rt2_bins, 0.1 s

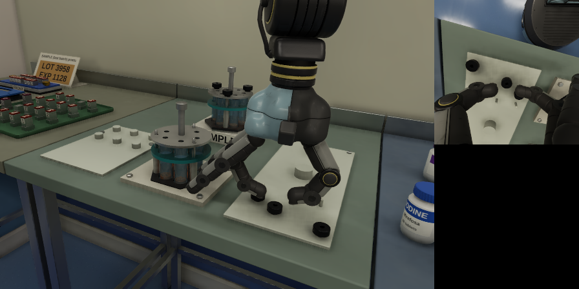R 334 -468 33, 0 1 -100, 4 100 1, 31, tips 0 -28 158, 30 124 157, 0 26 160, -30 125 157. Camera -119 -462 295, 91 18 -37, 21 -98 4

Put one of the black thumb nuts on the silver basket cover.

0 128 129 125 128 128 128 203 128 128 128 128 128 128 128 128 128 128 128 128
